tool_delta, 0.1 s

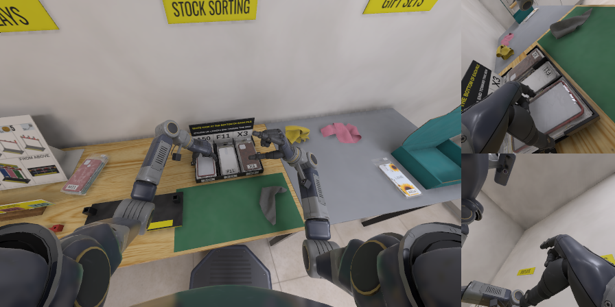R 72 374 308, -100 0 0, 0 -100 0, 71, tips 15 -12 123, 15 105 124, 6 43 74, -10 40 66, -21 39 60. L -120 618 419, 0 100 0, -99 0 -16, 59, tips 15 4 124, 15 -96 126, 6 -44 64, -9 -40 58, -21 -41 52. Base. Head 0 53. Camera 655, 0 80 60, 100 0 0

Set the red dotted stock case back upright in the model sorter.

R500500500500500500499t500501500i500499500m500501499r500500500l500500500 L500500496500500500485t500491501i500508501m500499498r499499499l500500500 B500500500 E501500
